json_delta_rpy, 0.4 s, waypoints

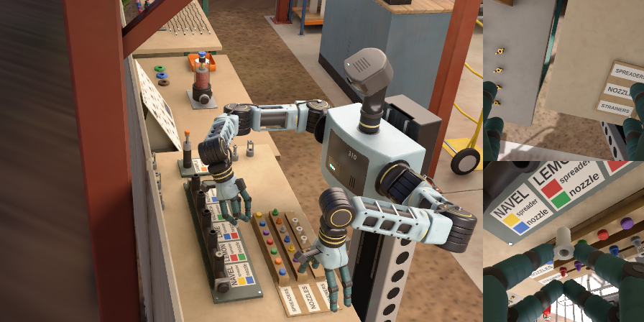R 471 3 1036, -28 33 -90, -77 -64 0, 14, tips 19 -15 131, 19 15 131, -19 6 128, -19 -7 128. L 462 401 1126, 0 0 -100, 0 -100 0, 112, tips 19 66 131, 19 -66 131, -19 -66 131, -19 66 131. Base. Camera 1113 1166 2076, -40 -74 -54, -89 45 5

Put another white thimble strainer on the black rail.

{"right": {"position": {"x": 63.5, "y": -25.2, "z": -5.8}, "rotation": {"roll": -0.3, "pitch": -0.5, "yaw": -0.1}, "grip": 0.00, "thumb": {"thumb_x": 0.0, "thumb_y": 7.1, "thumb_z": -2.0}, "index": {"index_x": 0.0, "index_y": -12.3, "index_z": -4.2}, "middle": {"middle_x": 0.0, "middle_y": -2.5, "middle_z": -1.3}, "ring": {"ring_x": 0.0, "ring_y": 4.1, "ring_z": -2.0}}, "left": {"position": {"x": -0.2, "y": 0.1, "z": 0.0}}, "base": {"forward": -0.2, "left": 0.0, "turn_left": 0.0}}
